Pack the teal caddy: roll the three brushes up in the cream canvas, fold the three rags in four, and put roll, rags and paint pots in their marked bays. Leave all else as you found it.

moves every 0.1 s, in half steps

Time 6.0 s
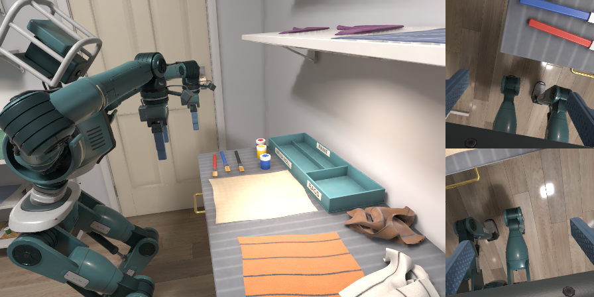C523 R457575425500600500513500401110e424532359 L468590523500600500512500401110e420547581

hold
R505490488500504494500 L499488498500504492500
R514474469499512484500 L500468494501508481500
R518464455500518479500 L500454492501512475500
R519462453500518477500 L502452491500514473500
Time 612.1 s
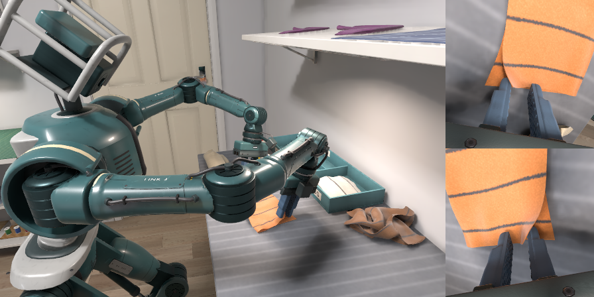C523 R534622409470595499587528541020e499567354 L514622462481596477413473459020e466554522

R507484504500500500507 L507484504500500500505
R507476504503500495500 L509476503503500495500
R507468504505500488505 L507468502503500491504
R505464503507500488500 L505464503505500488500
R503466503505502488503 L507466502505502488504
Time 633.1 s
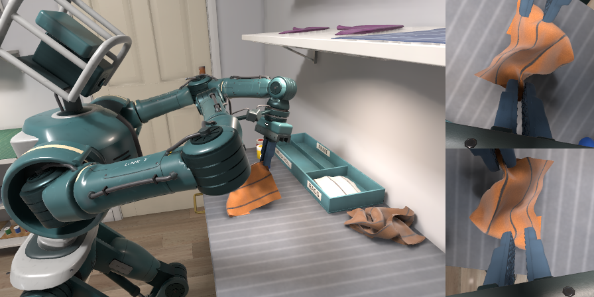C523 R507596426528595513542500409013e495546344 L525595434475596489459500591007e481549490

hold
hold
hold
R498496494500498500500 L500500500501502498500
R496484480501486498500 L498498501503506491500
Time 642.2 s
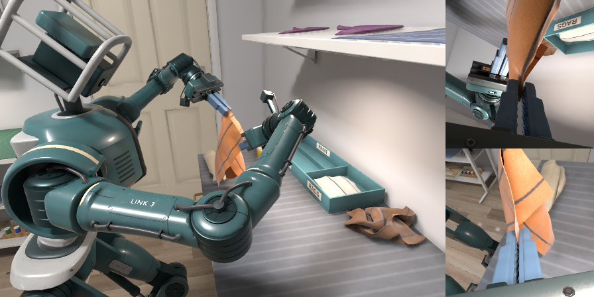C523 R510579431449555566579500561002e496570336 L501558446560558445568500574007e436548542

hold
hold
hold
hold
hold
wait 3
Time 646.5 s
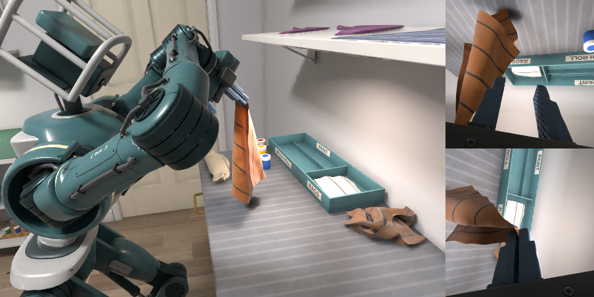C523 R513546426560569541551428547002e484529332 L489561455558579481529501596034e438536537

R499498498 L497506520499476523500
L501510518495476526500
R502498499498502501500 L501510516495474525500e506490492
L498510515495474525500e506490492
R500498500 L498508515495476525500e508494493
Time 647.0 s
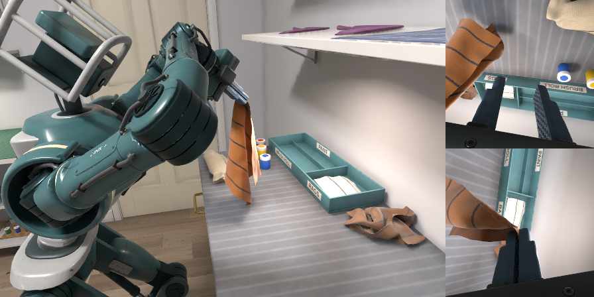C523 R513546426560570538552429547002e484528333 L489563460541590489504510599034e440533535

R499500498499500498500 L501510516495476525500e508496493
R499500498499502498500 L499510517495474525500
R499498498 L498508515495474525500
R502498499498500499500 L498508515495476525500
R502498499498500499500 L498508515495476525500
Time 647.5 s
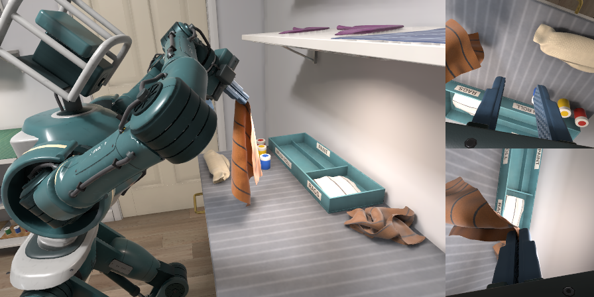C523 R513545426562569537551429548002e484527333 L488566464521597492478513597034e442533533

L498508515495474525500
R499498498500502500500 L498508513495474525500
L498508513495476525500
R499500498498502499500 L498506513495476525500
L500506513495476525500
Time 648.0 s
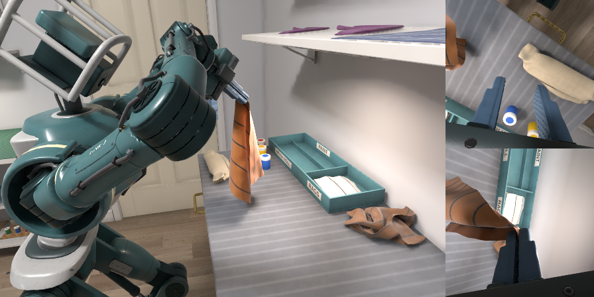C523 R513545425563570535552429548002e484526334 L488567468500599490453509588034e445534533

R500498500 L498506513495476525500e503500497
L498506513495474525500
R500498500498502499500 L498504513495474525500
R500498500 L500506513492476523500
L502514506486474517500
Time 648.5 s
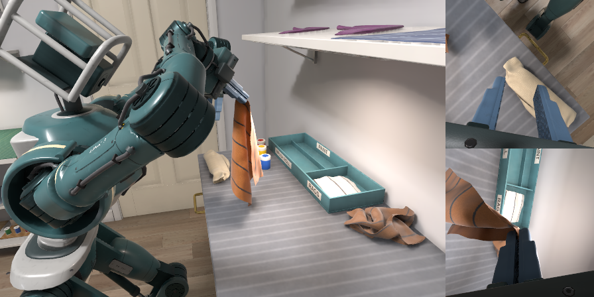C523 R513545425563570534552429548002e483526334 L488569471481596481432502573034e446536533

L502520499481472512500
L501522498478472509500
L503520497479472506497
L503520497479472506500
L503520497477470507500e468524524
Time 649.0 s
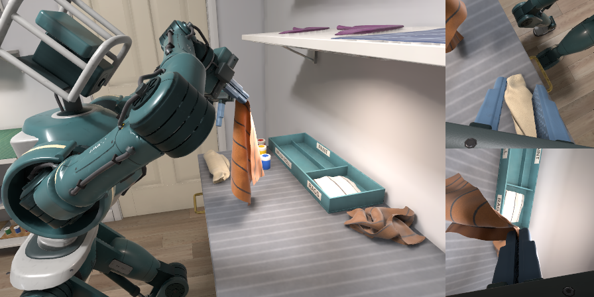C523 R513545425563570534552429548002e483526334 L489575470483588457414508551031e441544539

L504520499477470507500
L504518499479474506500
L502512499487484504500
hold
hold
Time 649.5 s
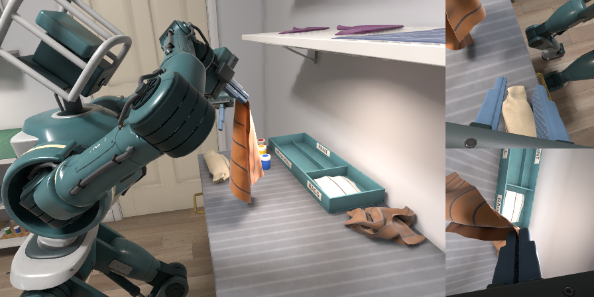C523 R513545425563570534552429548002e483526334 L489578470487581443407510535031e434549544

hold
L502508499490488503500
L506516498481476506500
R500498500 L506520500477472507500
L506520500477472507500
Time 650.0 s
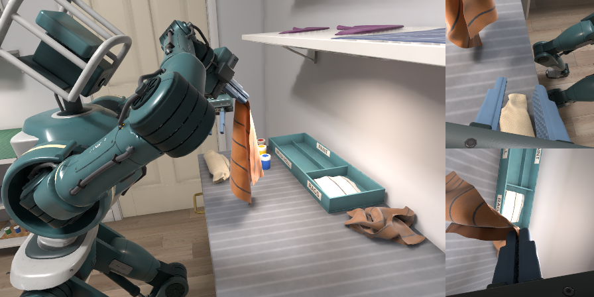C523 R513545425563570534552430548002e483526334 L490581470494574433403510521031e429553546

L506518500477470507500
L504518501477472507497
L506518500477472507500
L507518502477472507500
L507520502477472507500
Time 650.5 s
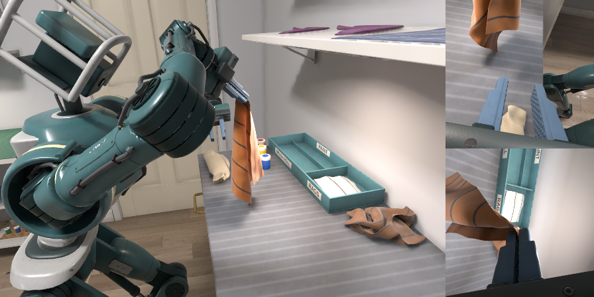C523 R513544425563570534552429548002e483526334 L492586470510558419400505492028e419560549

L507518502479472506500
L504510501488484503500
L501502502496494501500
hold
hold
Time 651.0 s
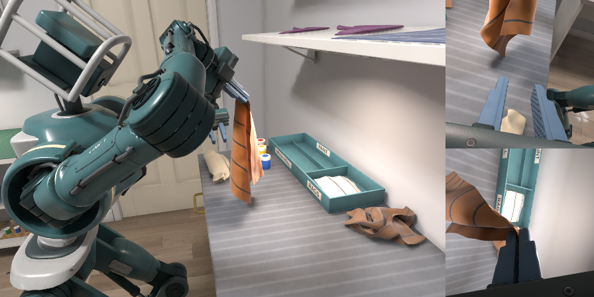C523 R513544425563570534552429548002e483526334 L493589471519550415402500478028e413563550

hold
hold
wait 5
L501500498500502500500
R500500500500494500500 L503502491498504501500
R500500500500486500500 L507502481496506499500
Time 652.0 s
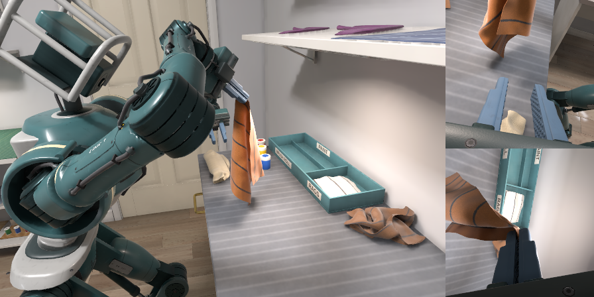C523 R513544425563570535551430549002e483526334 L493589470518549415402500480028e415563550

R502500499502482499500 L508502479494508500500
R502500499502482499500 L508502479494508500500
R500500500500484500500 L508502479494506500500e524492495
R500498500500484500500 L508500479494506500503
R500500500500484500500 L508500479494508500500
